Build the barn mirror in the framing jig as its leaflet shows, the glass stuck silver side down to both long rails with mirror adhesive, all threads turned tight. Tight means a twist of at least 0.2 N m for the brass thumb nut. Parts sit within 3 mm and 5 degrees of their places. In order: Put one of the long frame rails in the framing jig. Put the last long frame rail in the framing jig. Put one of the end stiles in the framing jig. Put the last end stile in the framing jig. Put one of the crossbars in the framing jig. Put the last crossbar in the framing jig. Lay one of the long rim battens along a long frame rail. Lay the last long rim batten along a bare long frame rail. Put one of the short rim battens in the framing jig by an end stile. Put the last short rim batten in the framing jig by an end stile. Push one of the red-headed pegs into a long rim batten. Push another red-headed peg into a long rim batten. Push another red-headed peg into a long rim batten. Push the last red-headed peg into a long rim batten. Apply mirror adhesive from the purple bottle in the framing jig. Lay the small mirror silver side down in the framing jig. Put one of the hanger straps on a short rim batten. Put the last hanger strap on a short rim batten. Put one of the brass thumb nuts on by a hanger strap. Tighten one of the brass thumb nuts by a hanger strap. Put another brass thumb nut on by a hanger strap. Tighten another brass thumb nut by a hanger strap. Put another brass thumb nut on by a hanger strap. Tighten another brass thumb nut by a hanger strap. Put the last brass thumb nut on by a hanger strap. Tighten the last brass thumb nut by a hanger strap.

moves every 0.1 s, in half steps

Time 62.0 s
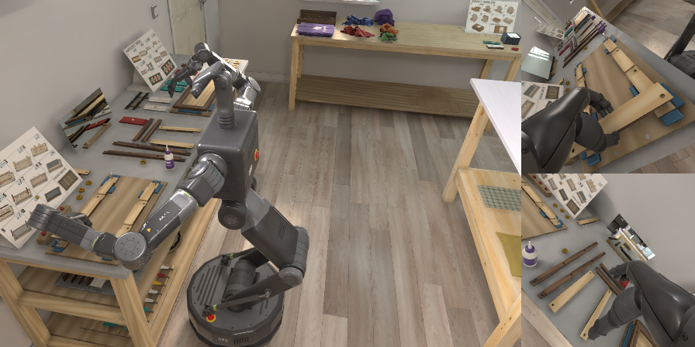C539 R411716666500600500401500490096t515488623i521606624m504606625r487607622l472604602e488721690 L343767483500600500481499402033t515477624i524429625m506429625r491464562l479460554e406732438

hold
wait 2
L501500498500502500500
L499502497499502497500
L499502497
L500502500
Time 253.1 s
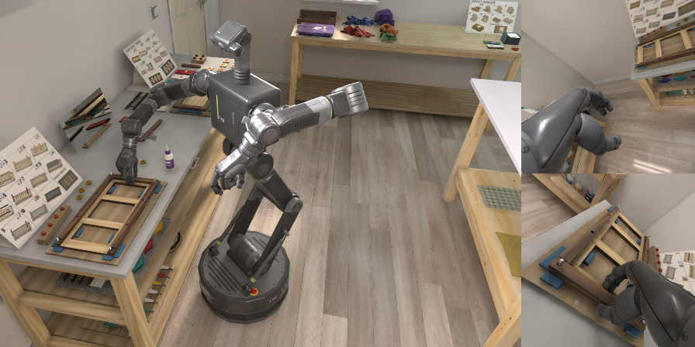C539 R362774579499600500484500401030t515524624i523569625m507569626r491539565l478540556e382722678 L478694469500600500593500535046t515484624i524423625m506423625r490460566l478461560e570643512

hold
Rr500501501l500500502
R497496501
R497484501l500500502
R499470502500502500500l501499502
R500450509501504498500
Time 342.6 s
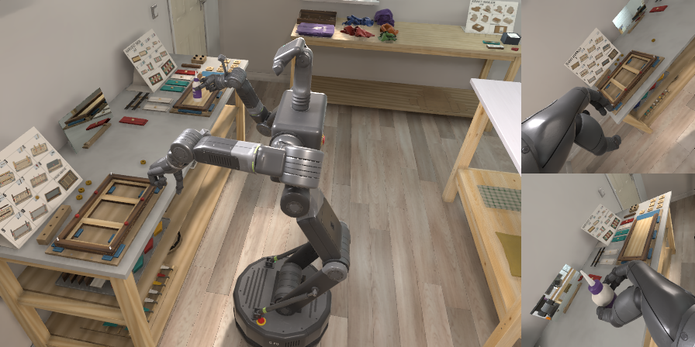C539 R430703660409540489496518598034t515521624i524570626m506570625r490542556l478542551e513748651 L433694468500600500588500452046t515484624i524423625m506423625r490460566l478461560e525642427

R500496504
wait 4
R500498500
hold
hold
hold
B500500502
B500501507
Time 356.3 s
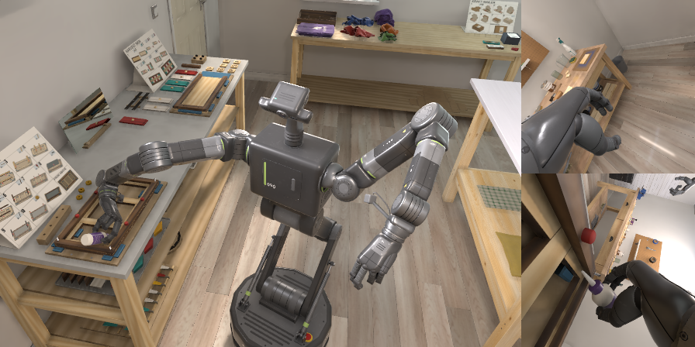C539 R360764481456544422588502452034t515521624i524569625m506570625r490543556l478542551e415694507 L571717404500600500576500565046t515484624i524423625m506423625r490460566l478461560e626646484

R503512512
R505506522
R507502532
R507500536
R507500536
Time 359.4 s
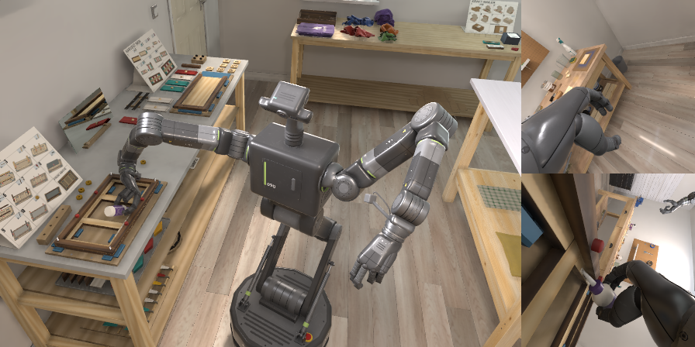C539 R367766519456544422588502452034t515521624i524569625m506570625r490543556l478542551e405685536 L571717404500600500576500565046t515484624i524423625m506423625r490460566l478461560e626646484

R506496529
R507498536e497496531
R508498535e498488543
R507498536e498492539
R508498535e498494539
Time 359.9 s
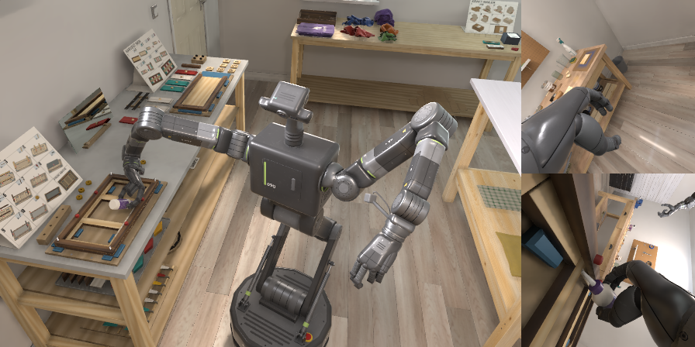C539 R369766529456544422588502452034t515521624i524569625m506570625r490543556l478542551e404684544 L571717405500600500576500565046t515484624i524423625m506423625r490460566l478461560e626646484

R508498535e500494539
R508498535e500496539
R508498535e500496538
R506498534e501496540
R508498535e501500536
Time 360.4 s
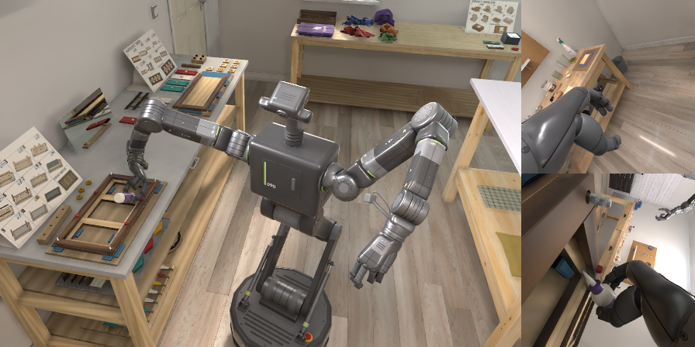C539 R371766538456544422588502452034t515521624i524569625m506570625r490543556l478542551e404682554 L571717405500600500576500565046t515484624i524423625m506423625r490460566l478461560e626646484

R508498535e501502527
R507492532e503498528
R505484527e506488529
R504466515e510476516
R496450505501498503500e516464508
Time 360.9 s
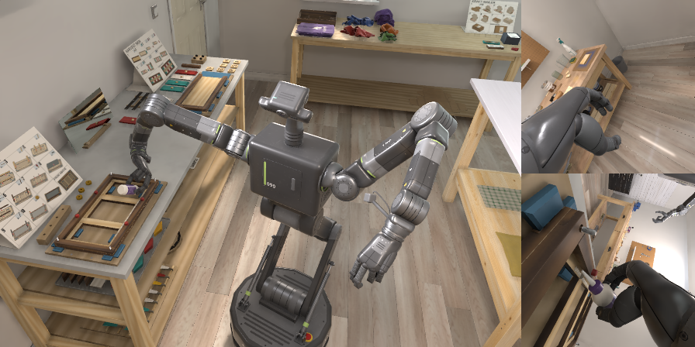C539 R372761546456543421588502452034t515521624i524569625m506570625r490543556l478542551e406680561 L571716405500600500576500565046t515484624i524423625m506423625r490460566l478461560e626646484

R472452503501496512500e515472516
R443466509503492523500e505496522
R421484514506488531500e494522523
R408496517506488536500e487540527
R404500517505488537500e486552531
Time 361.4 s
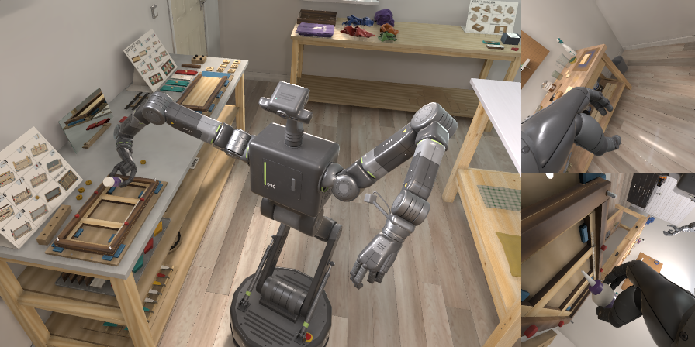C539 R357756549454537419589522460034t515521624i524569625m506570625r490543556l478542551e406681566 L571717405500600500576500565046t515484624i524423625m506423625r490460566l478461560e626647484

R407498517505488537500e484560535
R426498512504490530500
R447498509503494521500
R473498505503498512500
hold
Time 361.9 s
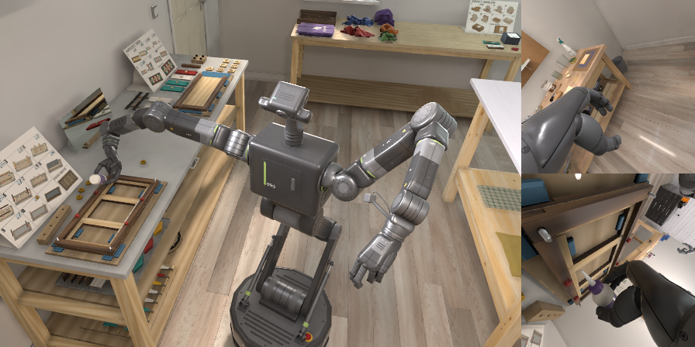C539 R339755553453529416584544468034t515521624i524569625m506570625r490543556l478542551e404693572 L571717405500600500576500565046t515484624i524423625m506423625r490460566l478461560e626647484

R499498497
hold
hold
R502508496
R502520496
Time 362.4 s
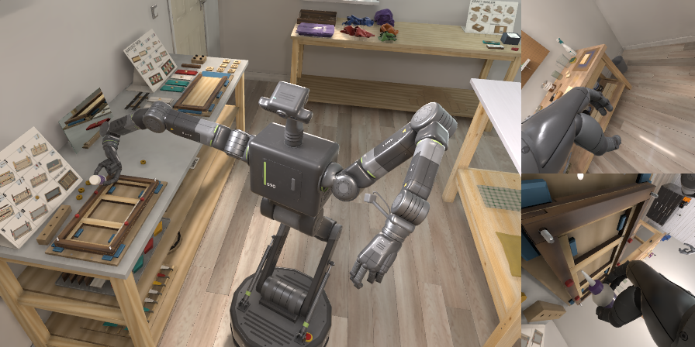C539 R340757553453529417584544468034t515521624i524569625m506570625r490543556l478542551e404694572 L571717405500600500576500565046t515484624i524423625m506423625r490460566l478461560e626647484

R502534496
R500540496
R502534496
R502524496t500518496i498490498m500492497
R500514487e499512506
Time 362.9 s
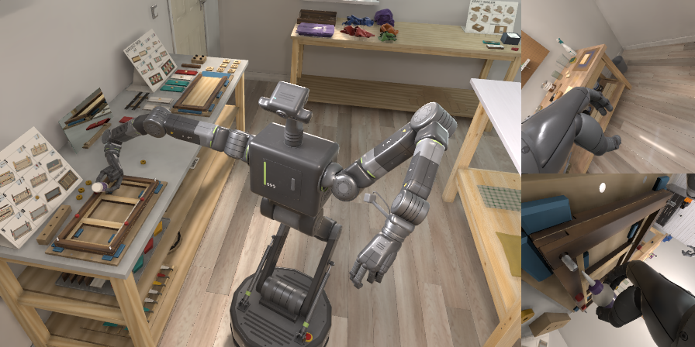C539 R340766552453529416584544468034t515521624i524569625m507570625r490543556l478542551e403700573 L571717405500600500576500565046t515484624i524423625m506423625r490460566l478461560e626647484

R497506477 Le497498501
R495500467
R493498462
R493500462
R493498462e491502467
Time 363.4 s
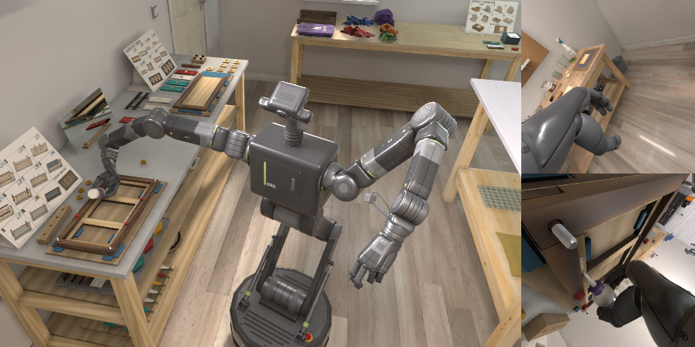C539 R338766544453529417584544468034t514521624i524569625m507570625r490543556l478542551e402700571 L571717405500600500576500565046t515484624i524423625m506423625r490460566l478461560e625646484

R493496462t503518496e490504460
R495498463e492506461 Le500500500
R493498462498500499500e495506463
R494496460e494506464
R495500463e495508467
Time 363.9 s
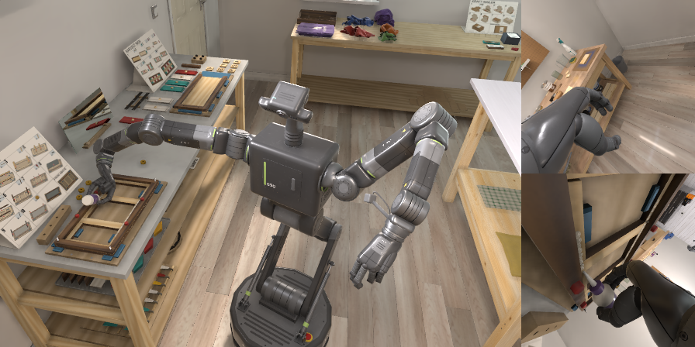C539 R336767534453528416584543468034t514521624i524569625m507570625r490543556l478542551e400701560 L571717405500600500576500565046t515484624i524423625m506423625r490460566l478461560e625646484

R495498463e494508464
R493496462e496508465
R493496462e497508463
R495498463e499512464
R494498460e501510465
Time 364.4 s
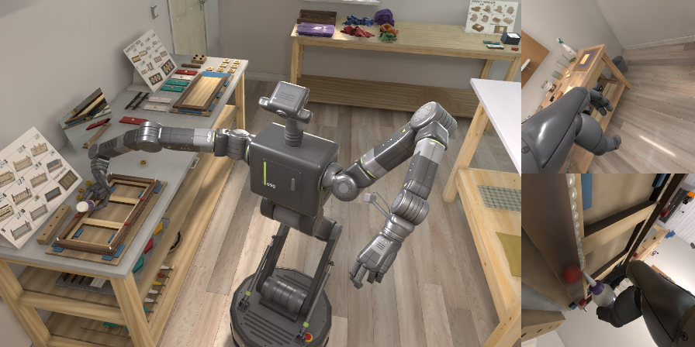C539 R334766524453528416584543468034t514521624i524569625m507570625r490543556l478542551e400703551 L571717405500600500576500565046t515484624i524423625m506423625r490460566l478461560e625646484

R493500462e502512468
R493498462e503510470
R494498464e500512476
R494498464e500514476
R495498463e502514472
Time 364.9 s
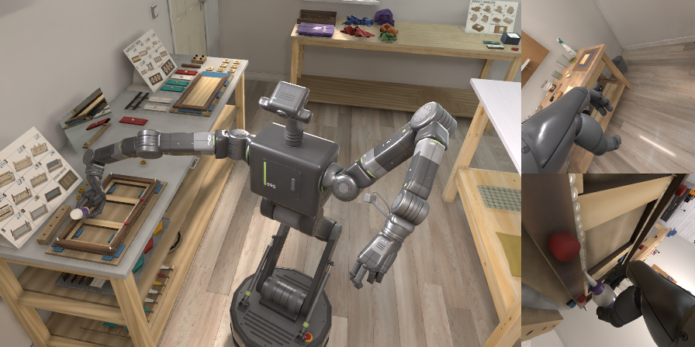C539 R332767515453528416584543468034t514521624i524569625m507570625r490543556l478542551e400706543 L571717405500600500576500565046t515484624i524423625m506423625r490460566l478461560e625646484

R496498461
R493496462
R493496462e503514479
R494498464e504516478
R495498463e503516479
